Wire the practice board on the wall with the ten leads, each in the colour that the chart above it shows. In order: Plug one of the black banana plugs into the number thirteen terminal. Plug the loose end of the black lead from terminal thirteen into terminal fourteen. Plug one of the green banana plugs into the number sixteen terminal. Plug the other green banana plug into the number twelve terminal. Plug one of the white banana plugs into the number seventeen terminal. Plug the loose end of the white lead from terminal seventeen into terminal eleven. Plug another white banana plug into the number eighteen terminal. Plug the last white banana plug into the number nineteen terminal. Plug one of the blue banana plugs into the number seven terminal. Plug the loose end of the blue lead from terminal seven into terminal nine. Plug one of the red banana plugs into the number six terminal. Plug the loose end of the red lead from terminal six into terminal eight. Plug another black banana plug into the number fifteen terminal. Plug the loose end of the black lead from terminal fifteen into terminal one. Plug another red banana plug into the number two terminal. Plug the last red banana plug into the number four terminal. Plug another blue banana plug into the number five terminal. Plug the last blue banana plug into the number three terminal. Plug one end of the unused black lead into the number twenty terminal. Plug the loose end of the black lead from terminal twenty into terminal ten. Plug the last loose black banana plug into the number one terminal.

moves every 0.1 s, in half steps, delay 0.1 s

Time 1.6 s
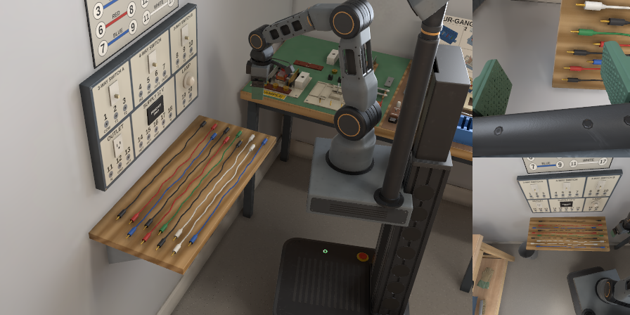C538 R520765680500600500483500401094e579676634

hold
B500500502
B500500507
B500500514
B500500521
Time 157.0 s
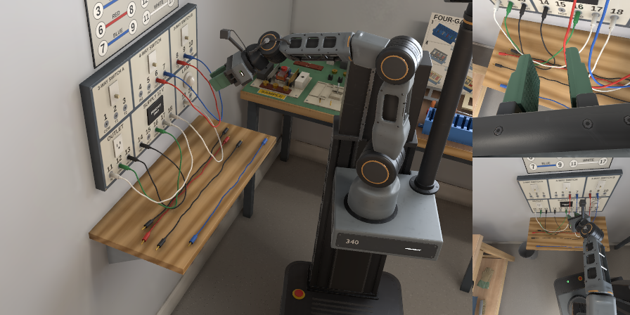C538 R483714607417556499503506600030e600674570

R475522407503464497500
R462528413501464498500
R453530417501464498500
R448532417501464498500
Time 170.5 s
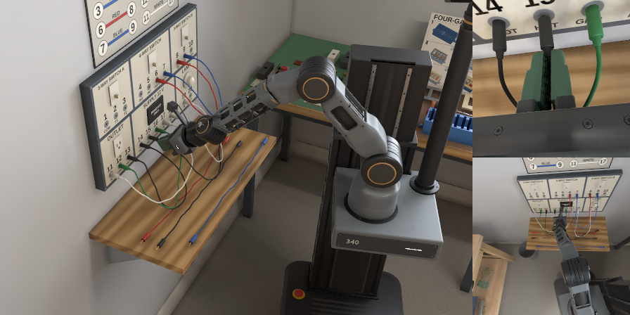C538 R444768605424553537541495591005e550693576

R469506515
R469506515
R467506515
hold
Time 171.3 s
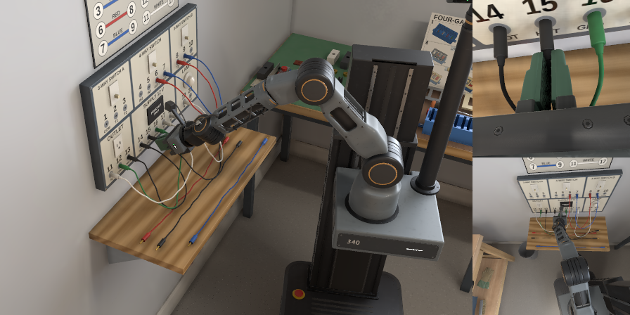C538 R442767606424553537541495591006e549694577

R495502503
R501502502
R506500500
R508500498
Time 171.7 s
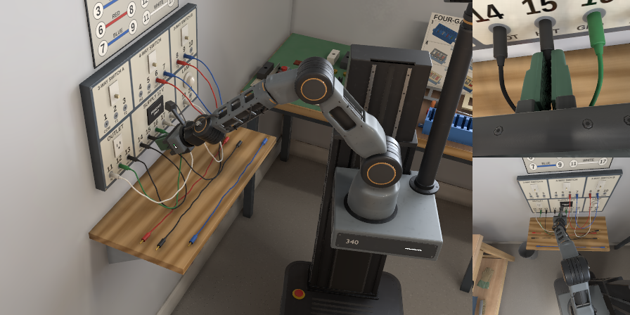C538 R442767606424553537541495591006e550693577

hold
hold
R507500496500500500512
hold
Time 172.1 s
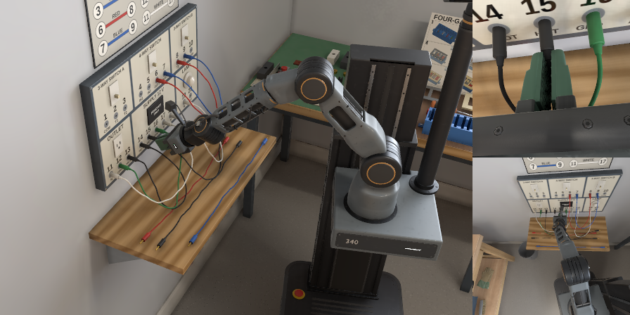C538 R443767606424553537541495591006e550693577

hold
hold
hold
hold
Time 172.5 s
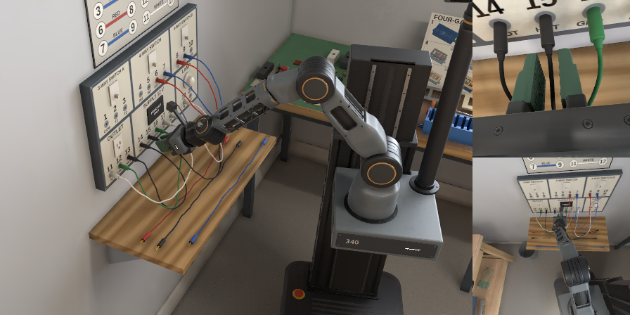C538 R444767605424553537541495591018e550693576

R512494497
R536478488
R562466475500500500506
R579466464
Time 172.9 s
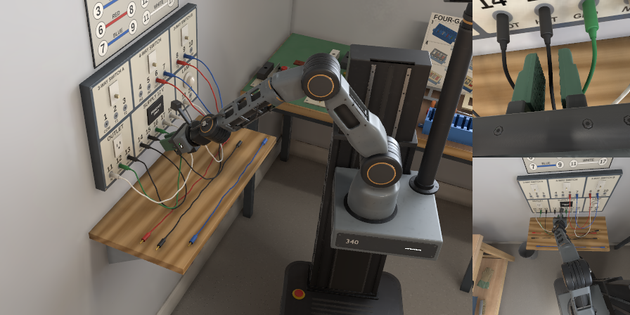C538 R449764603423553537541495591018e554690576

R590472459499500498514
R594476458
R597480470500504500500
R601486489498512501500
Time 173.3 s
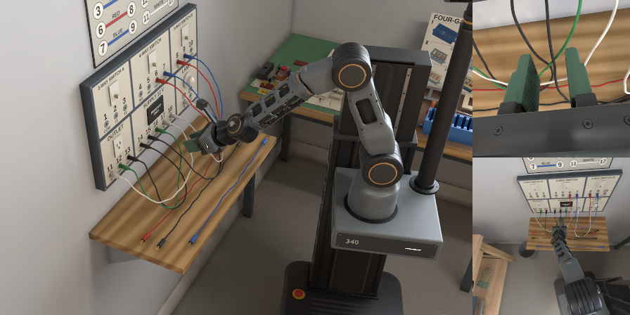C538 R468758595424553537541495591032e570680571

R596490518498520501500
R585494547499528502500
R571498570497534503500
R558502578497538503500
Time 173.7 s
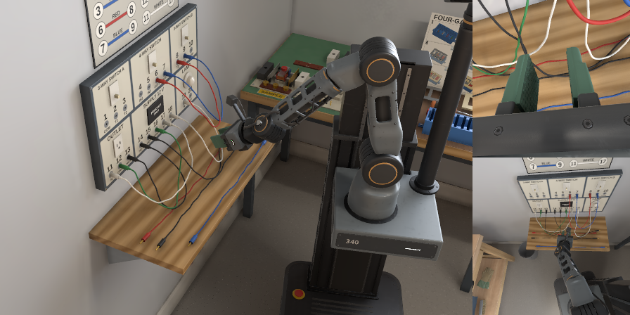C538 R488756600430552548555497583032e586675570

R550504580499538502500
R546506579500536500500
R544508579500536500500
R542512578498538501500
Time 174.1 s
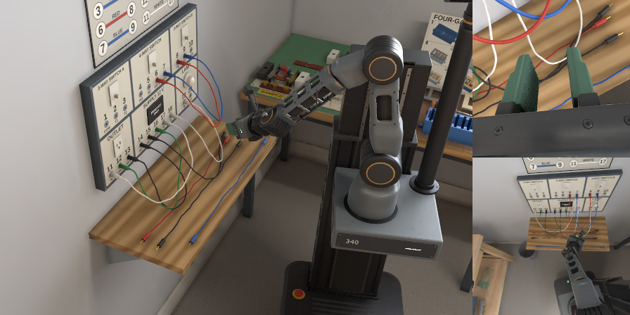C538 R499757617444552565576500566032e589675571

R539512576498538501500
R539512574500536500500
R539514574500536500500
R537514575500538500500
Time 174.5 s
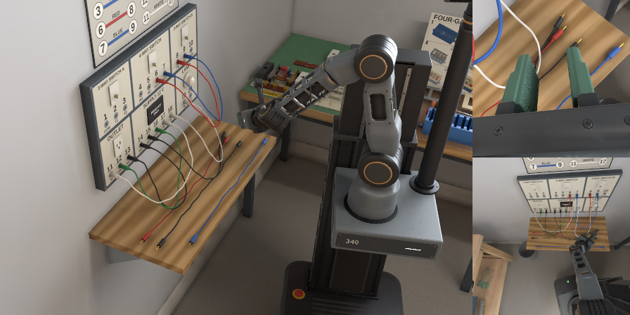C538 R508759634463552577590501543032e586675574

R531520577499538498500
R525528576499536498500
R505540571499534498500
R479558562499530496500
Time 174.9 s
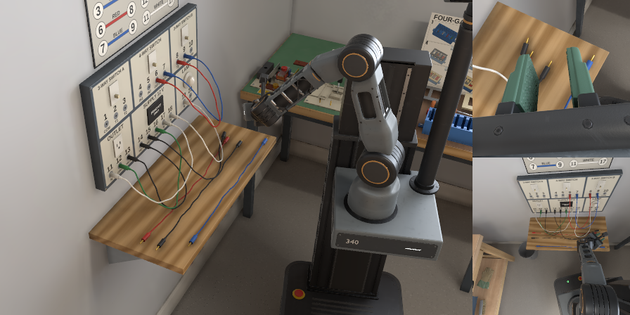C538 R515765650486553583599500516032e577678580

R454570552499526496500
R439572541502522499500
R432570533502518501500
R430566531502514501500
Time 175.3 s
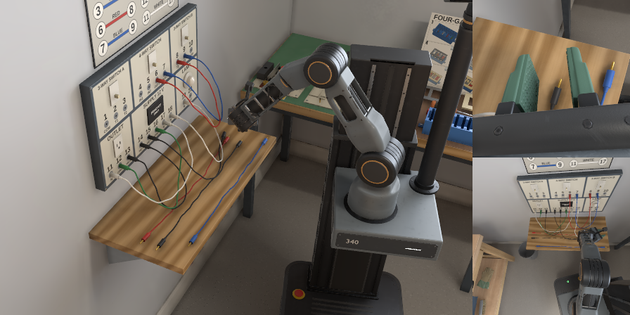C538 R505779661503553584600499497032e558690591

R435554528501508502500
R447540520501502502500
R466524511
R483512505
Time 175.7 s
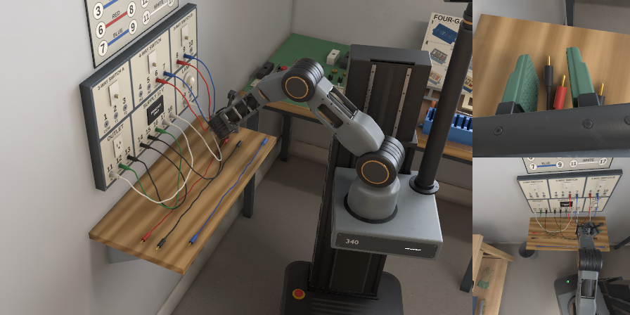C538 R492790667508553584600500491032e545705597

hold
hold
hold
R499508504500506500485
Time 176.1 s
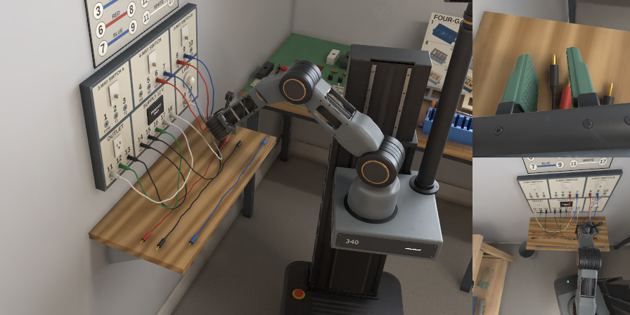C538 R491791667507553584600500492032e543707597

R497516511500512500500
R495520514500514500500
R497520511500512500500
R500524506500508500500
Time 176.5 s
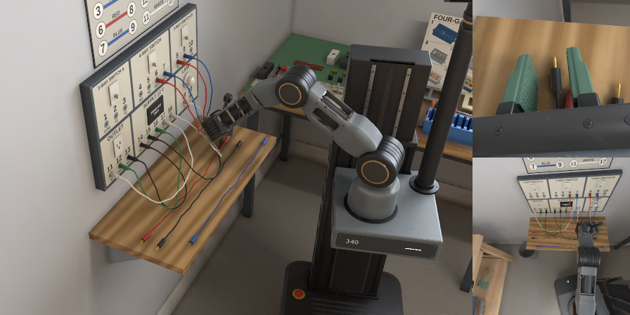C538 R491794669514553584599500483031e541712599

R501526502
R500518500
R499510498
hold
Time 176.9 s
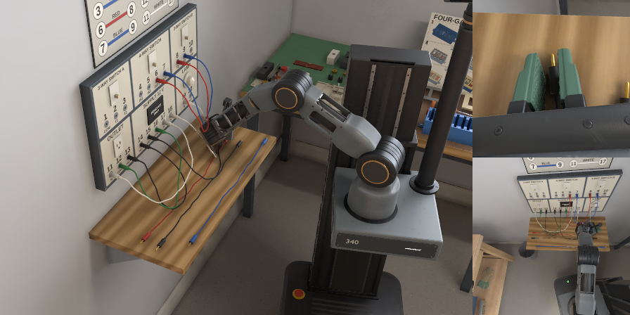C538 R491799670516553583598500481017e539716600

hold
R500500500500500500483
hold
hold
hold
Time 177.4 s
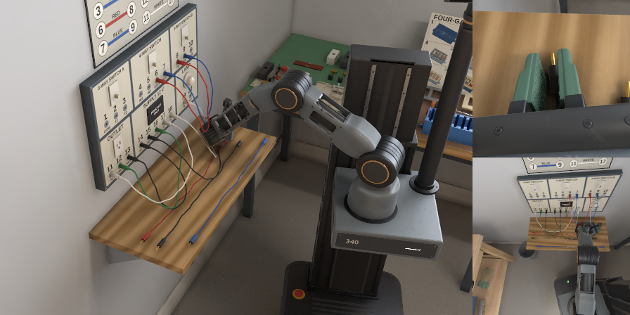C538 R490799670516553583598500481012e539716600

hold
hold
R500486500
R500474500
R498474501
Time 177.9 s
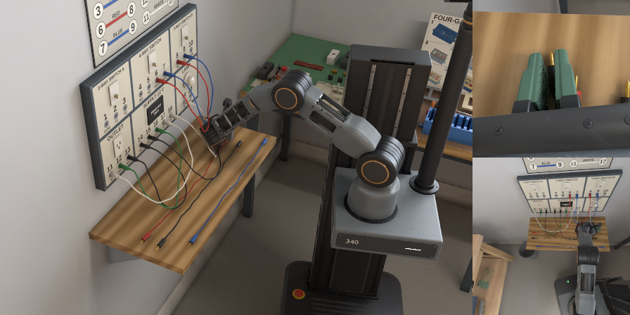C538 R490798670516553583598500481011e539715600

R498484501
R497494503
R495504503
R496516501
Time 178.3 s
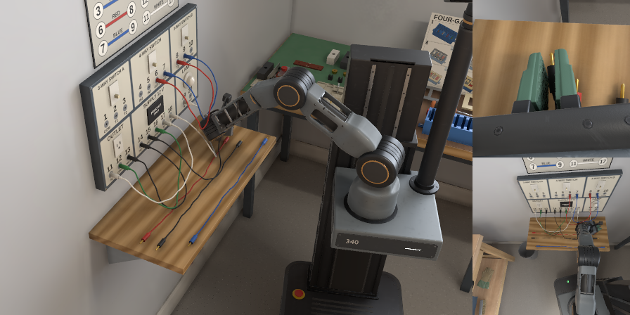C538 R490794670516553583598500481011e540714599

R498522501
R500520500
R500514500500500500510
R500506500500500500509
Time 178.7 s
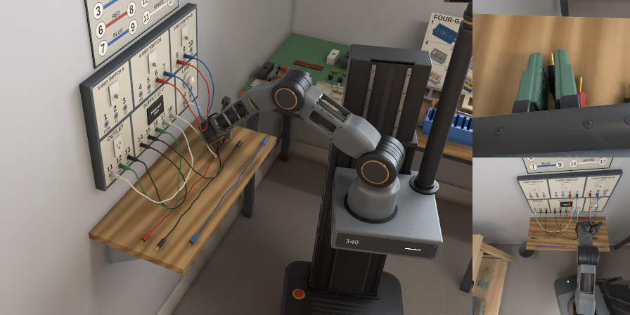C538 R489798670516553583598500481011e539716600

hold
R500500500
hold
hold
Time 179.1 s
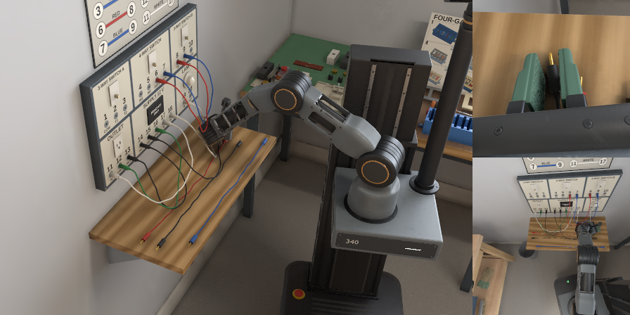C538 R489799670516553583598500481020e538717600

R500498500
R500486500
R499474498500500500510
R501474489
R502482483
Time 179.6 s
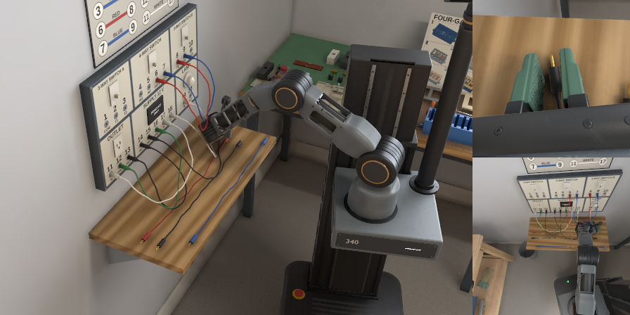C538 R489796670516553583598500481020e539715600

R503492487
hold
hold
hold
